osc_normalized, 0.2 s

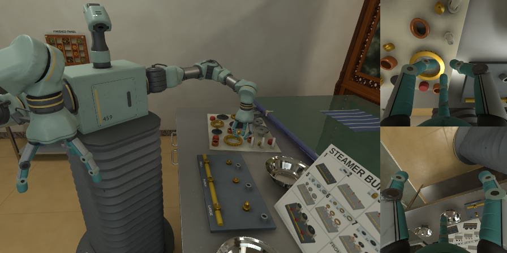R 367 -264 317, 0 0 -100, 0 100 0, 142, tips 0 -82 147, 71 41 147, -71 41 147. L 308 559 78, 1 -1 -100, 99 -16 1, 30, tips 0 23 146, 20 -12 147, -20 -12 146. Base. Camera 853 -349 641, -64 62 -45, 69 72 2

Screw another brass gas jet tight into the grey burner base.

[0.000, 0.002, 0.000, 0.000, 0.000, 0.000, -1.00, 0.000, 0.000, 0.000, 0.000, 0.000, 0.000, 0.000, 0.000, 0.000, -0.175, 0.227, -0.022, 0.002, 0.003, 0.407, 0.57, 0.000, 0.000, 0.000, 0.000, 0.000, 0.000, 0.000, 0.000, 0.000, 0.000, 0.000, 0.000]
